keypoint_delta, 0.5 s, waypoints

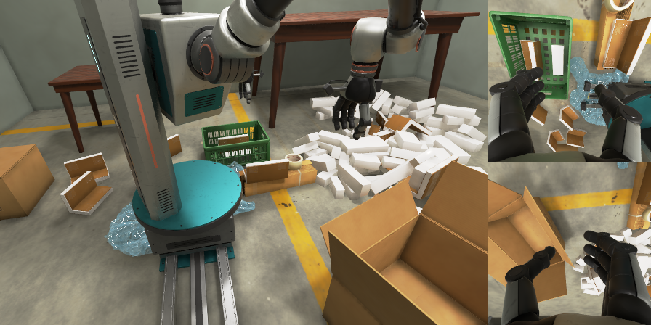R 291 315 651, 0 100 0, -17 0 98, 46, tips 0 -33 145, 23 31 147, 0 31 147, -23 31 147. L -1 445 1333, 0 100 -1, 17 -1 -99, 82, tips 0 51 145, 23 -49 147, 0 -49 147, -23 -49 147. Base. Camera 888, -2 54 84, 100 3 0

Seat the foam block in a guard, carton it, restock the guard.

R500500500499500505501500496t500500500i500500500m500500500r500500500 L439669581511473449506517451t500500500i500499500m500499500r500499500 B500500500
